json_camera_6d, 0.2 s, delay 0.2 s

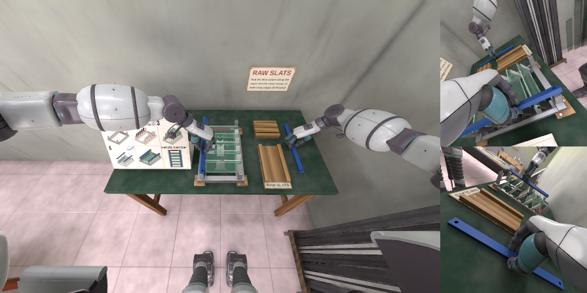R 437 -11 876, -6 58 81, -100 -5 -3, 16, tips 20 38 153, 33 74 154, 8 74 154. L -87 6 726, -12 59 80, -99 1 -16, 7, tips 20 -48 151, 34 -72 155, 9 -78 155. Base. Head 0 54. Camera 728, 0 -58 -81
{"right": {"position": [0.437, -0.011, 0.876], "rotation": [-0.018, 0.814, -0.581, -0.998, -0.046, -0.035], "gripper": 0.016, "thumb": [0.020, 0.038, 0.153], "index": [0.033, 0.074, 0.154], "middle": [0.008, 0.074, 0.154]}, "left": {"position": [-0.087, 0.006, 0.726], "rotation": [0.105, 0.807, -0.581, -0.987, 0.013, -0.161], "gripper": 0.007, "thumb": [0.020, -0.048, 0.151], "index": [0.034, -0.072, 0.155], "middle": [0.009, -0.078, 0.155]}, "base": [0.000, 0.000, 0.000], "head": [0.002, 0.951]}

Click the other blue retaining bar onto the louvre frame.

{"right": {"position": [0.438, -0.007, 0.880], "rotation": [-0.017, 0.812, -0.584, -0.998, -0.049, -0.039], "gripper": 0.001, "thumb": [0.021, 0.059, 0.147], "index": [0.032, 0.065, 0.151], "middle": [0.008, 0.063, 0.149]}, "left": {"position": [-0.087, 0.000, 0.720], "rotation": [0.106, 0.806, -0.583, -0.986, 0.011, -0.164], "gripper": 0.000, "thumb": [0.024, -0.070, 0.142], "index": [0.031, -0.057, 0.149], "middle": [0.008, -0.063, 0.148]}, "base": [0.000, 0.000, 0.000], "head": [0.002, 0.951]}
